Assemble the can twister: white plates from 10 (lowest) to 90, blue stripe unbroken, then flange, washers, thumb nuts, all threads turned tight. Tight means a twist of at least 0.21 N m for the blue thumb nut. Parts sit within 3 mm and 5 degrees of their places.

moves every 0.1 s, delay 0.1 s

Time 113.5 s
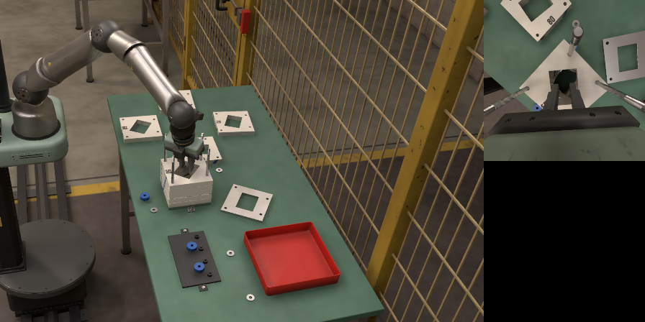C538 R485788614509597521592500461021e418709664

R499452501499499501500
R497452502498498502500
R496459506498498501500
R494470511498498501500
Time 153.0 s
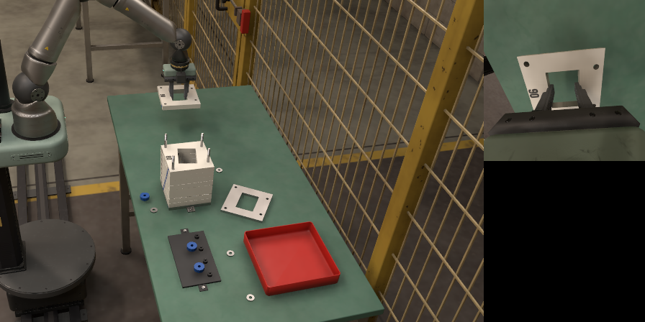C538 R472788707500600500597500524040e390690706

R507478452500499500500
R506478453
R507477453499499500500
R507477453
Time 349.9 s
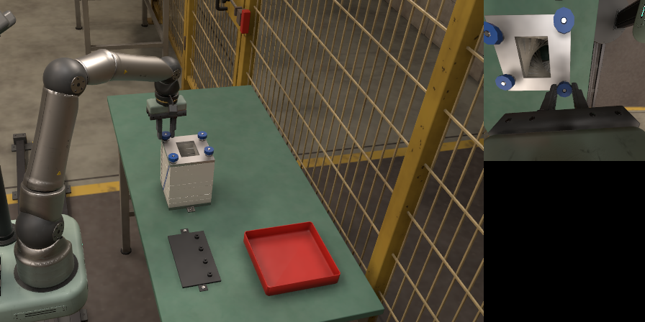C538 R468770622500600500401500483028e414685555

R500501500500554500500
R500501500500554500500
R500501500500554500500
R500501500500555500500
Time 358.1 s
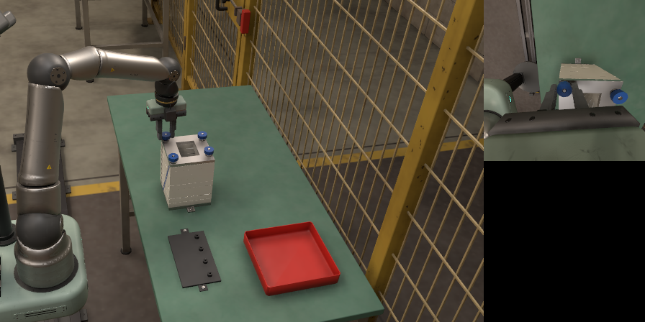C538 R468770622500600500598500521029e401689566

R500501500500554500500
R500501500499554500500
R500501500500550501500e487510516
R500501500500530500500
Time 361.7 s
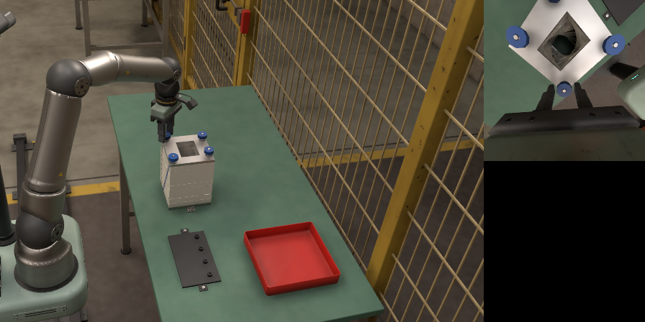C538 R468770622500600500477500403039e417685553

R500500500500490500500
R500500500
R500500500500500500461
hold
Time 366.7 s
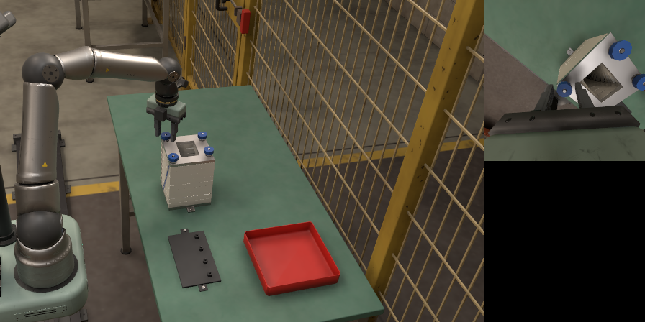C538 R468770622500600500591500459042e397691570

R500488498500498500500
R501491498500495500500
R502493496500490500500
R502495493500486500500
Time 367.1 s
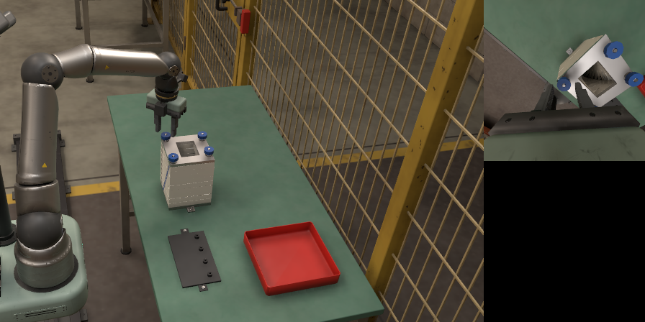C538 R468765622500600500593500464042e397689567

R503497490500481500500
R503498489500476500500
R504498486500472500500
R505499485500469500500
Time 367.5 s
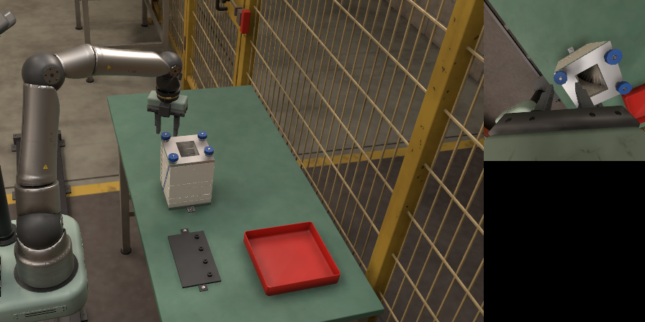C538 R469764617500600500600500496042e400686561

R505500484500467500500
R505500484500467500500
R505500484500466500500
R505500484500466500500
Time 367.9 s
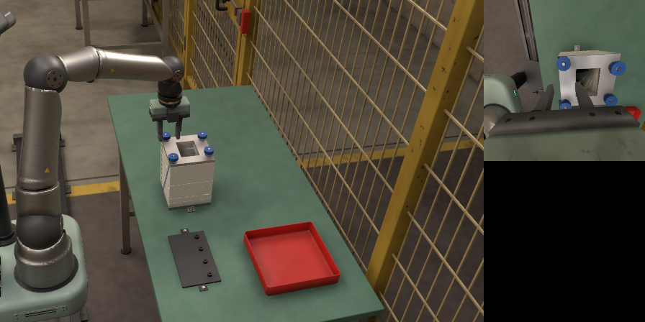C538 R472764610500600501589500546042e404683553

R505500484500467500500
R505500483499467500500
R505500485499468500500
R504501486500471500500
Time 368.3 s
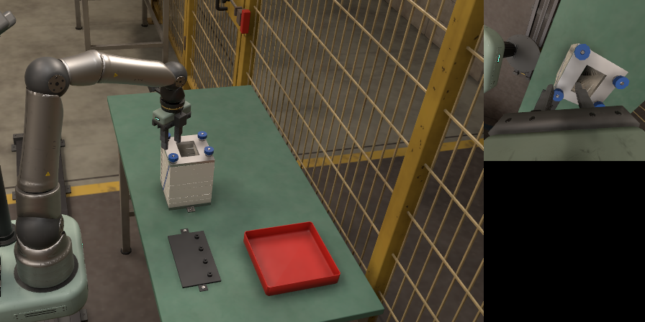C538 R474764603500600500555500584042e406681547

R503502488500475500500
R503502490500479500500
R503503492500484500500
R502504493500487500500
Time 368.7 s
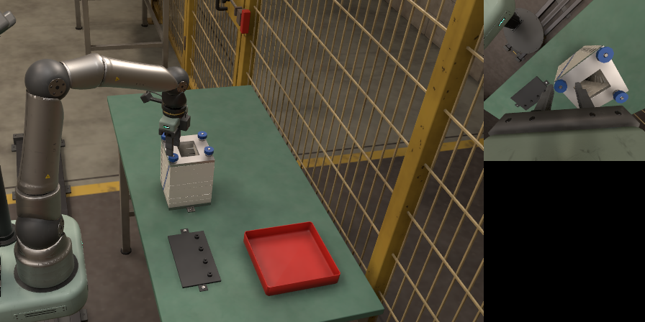C538 R476765598500600500521500598042e407680544

R501507496500491500500e499500503
R501511498500496500500
R500514500
R500515500500500500500
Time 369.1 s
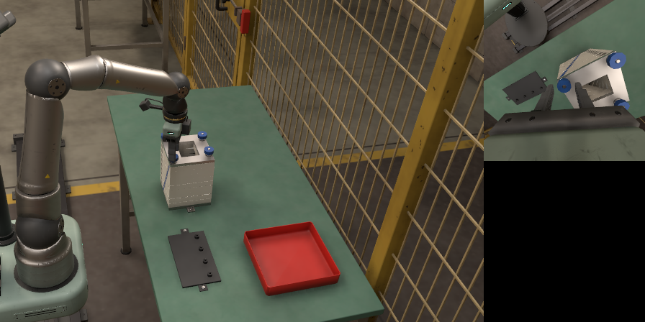C538 R476768596500600500510500599042e407681545

R500510500
hold
hold
hold
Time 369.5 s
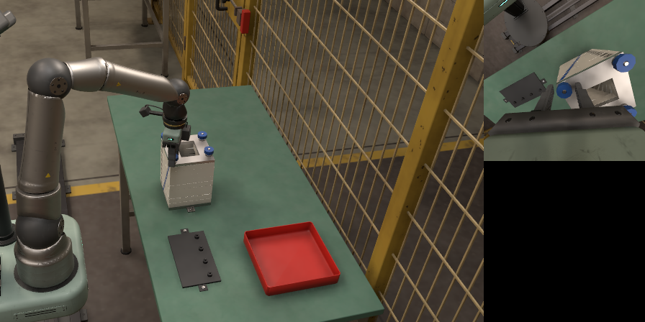C538 R476772596500600500510500599042e408681546

R500500500500500500460
R500500500500500500460
R500500500500500500466
hold
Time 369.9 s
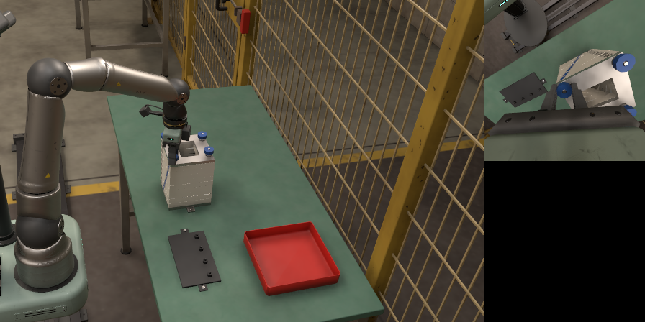C538 R476772596500600500510500599027e408681546

R500500500500502500500
R500500500500514500500
R500500500500528500500
R500500500500533500500
R500500500500532500500
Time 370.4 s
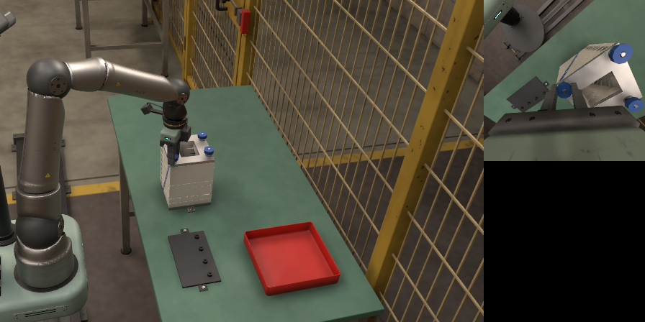C538 R476772596500600500537500593027e407681547

R500500500500525500500
R500500500500516500500
R500500500500508500500
hold
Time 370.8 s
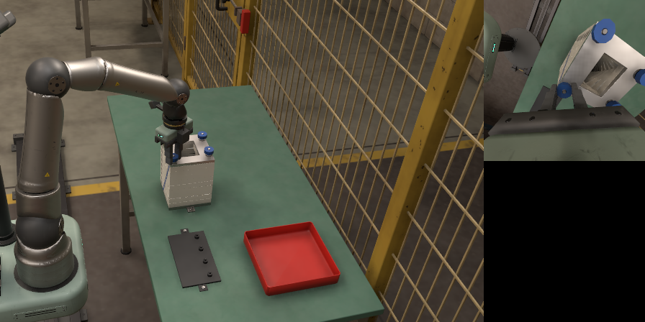C538 R476772596500600500564500577027e406681548

R500500500500502500500
hold
R500500500500501500515
hold
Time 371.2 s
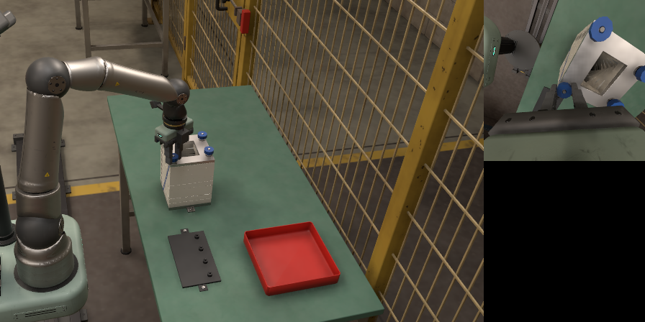C538 R476772596500600500565500576027e406681548

hold
hold
hold
R500499500
R500498500
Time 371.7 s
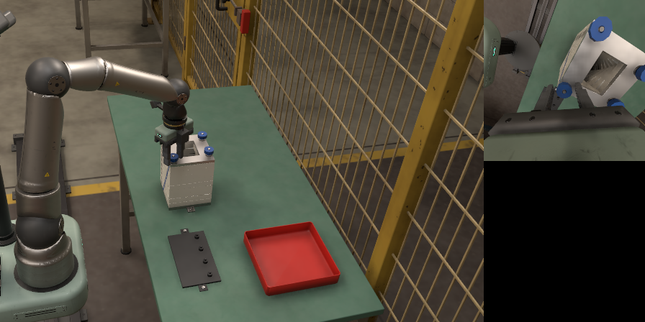C538 R476772596500600500565500576042e406681548

R500492500
R500486501
R502483503500498500500
R505484508500496500500
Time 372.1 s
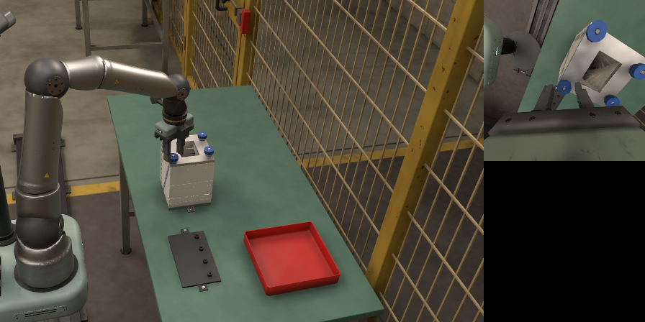C538 R476766597500600500564500577042e406681546

R510490515500492500500e502506519
R515496523500487500500
R519499531500482500500
R523500535500479500500
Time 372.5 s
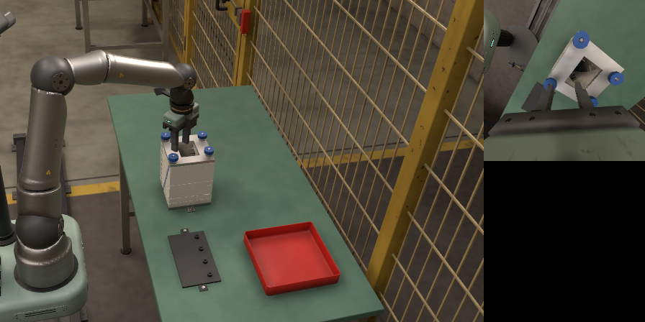C538 R483763606500600500548500588042e409685557

R525501537500479500500
R524501536500480500500
R520502530500482500500
R515504524501486500500
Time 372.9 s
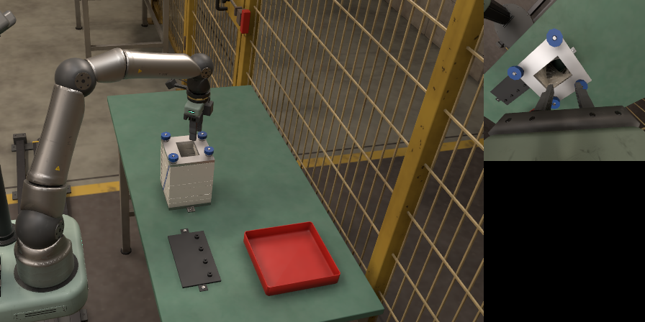C538 R493764622500600499519501598042e419694571

R510508517501491500500
R507513510500494499500
R503515505
R501515501
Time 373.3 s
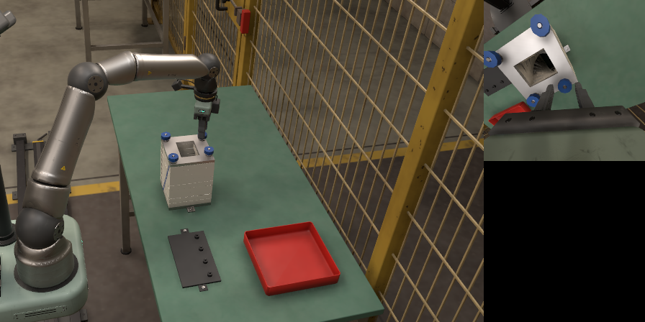C538 R496769627500600500509500600042e423698576

R500509500
R500503500
hold
hold
R500500500500500500460
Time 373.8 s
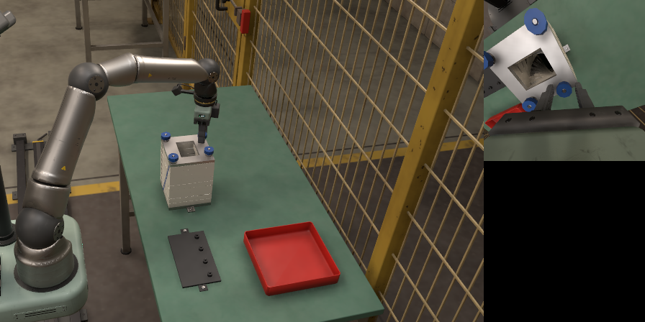C538 R496771627500600500509500600042e423698576

R499500500500500500460
R499500500500500500463
hold
R500500500500502501500
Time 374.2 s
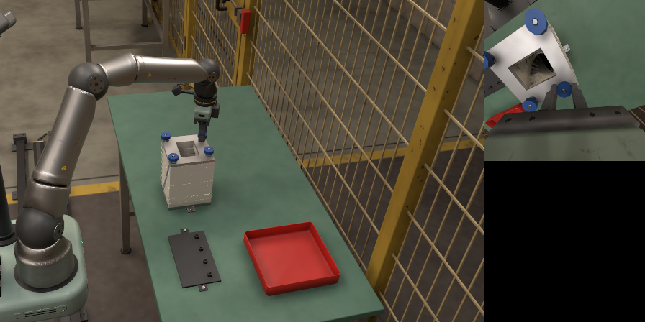C538 R496771627500600500509500600027e423698576

R500500500500514500500
R500500500500528500500
R499500500500534500500e493504508
R500500500500533500500
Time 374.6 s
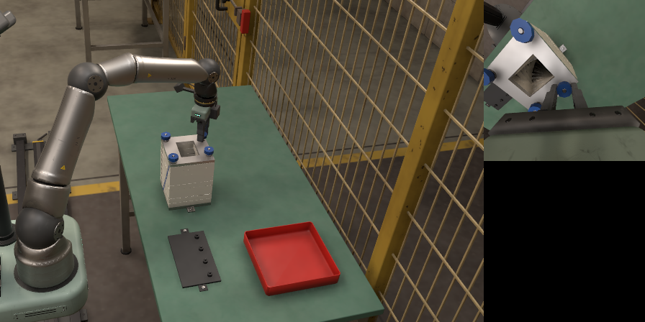C538 R496771627500600500542500591027e421699578

R500500500500525500500
R500500500500516500500
R500500500500509500500
hold
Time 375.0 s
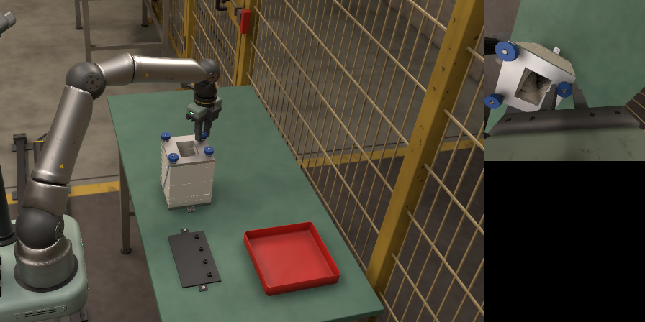C538 R496771627500600500563500578028e420700579

hold
R500500500500502500514
hold
hold
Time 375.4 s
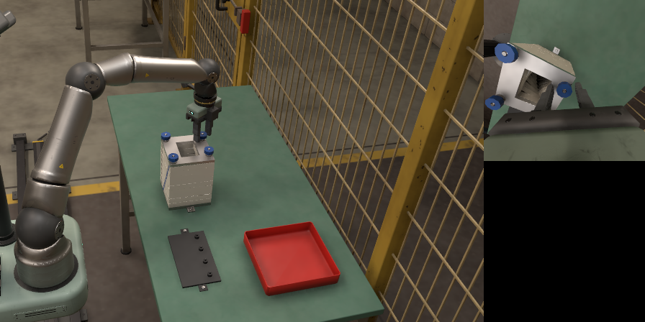C538 R496771627500600500564500577042e420700579

hold
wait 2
R500498500
R500491500
R500482500
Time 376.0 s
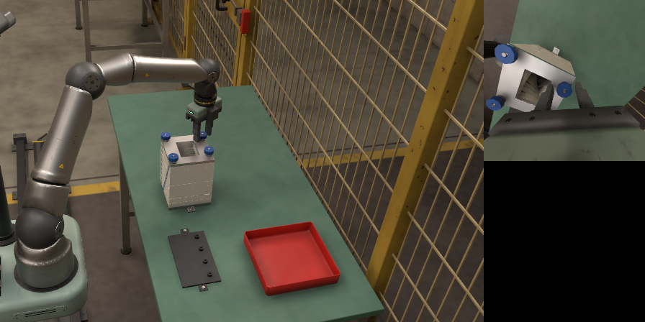C538 R496771627500600500565500576042e420700579

R498470498
R494461493500500500538
R485461484
R478467476
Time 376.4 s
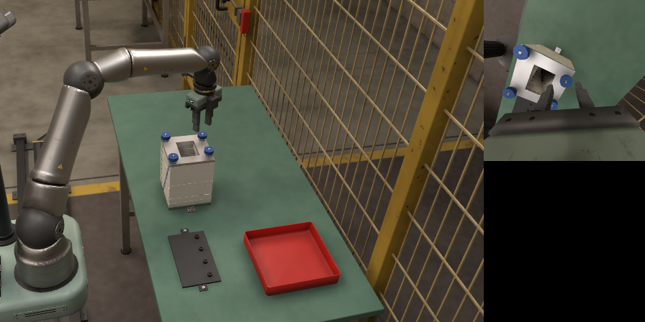C538 R494756625500600500565500576072e417695573

R476473474e478479472
R479479476
R484486483
R491492490
